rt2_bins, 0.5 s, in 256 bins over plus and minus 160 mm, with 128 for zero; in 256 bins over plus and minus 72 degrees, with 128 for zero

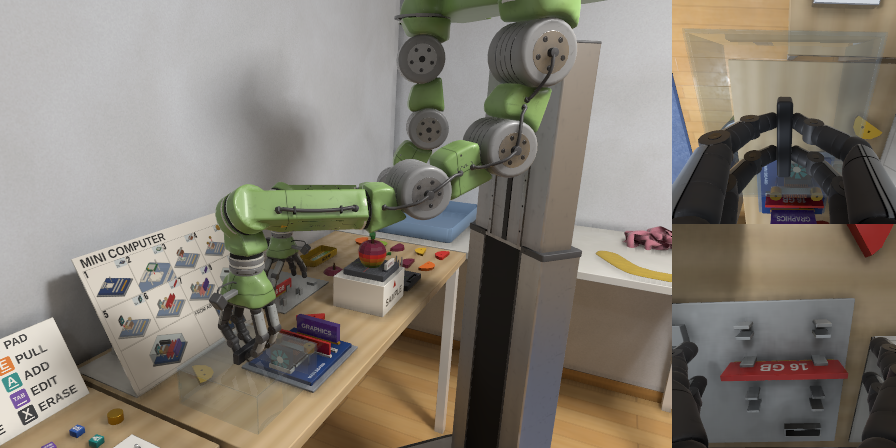R 404 -341 44, -1 0 -100, 74 67 0, 126, tips 18 -86 139, 18 86 139, -18 86 140, -18 -86 139. L 589 150 148, 0 0 -100, 66 -75 0, 8, tips 18 12 146, 18 -12 146, -18 -12 146, -18 13 146. Base. Camera 729 961 616, -33 -90 -28, -94 34 1

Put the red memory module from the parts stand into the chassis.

0 128 128 123 128 128 128 0 128 128 128 128 128 128 128 125 130 128 130 130 128 128 128 128 128 128 255 128 128 128 128 128 128 128 128 128 128 128 128 128 128 128
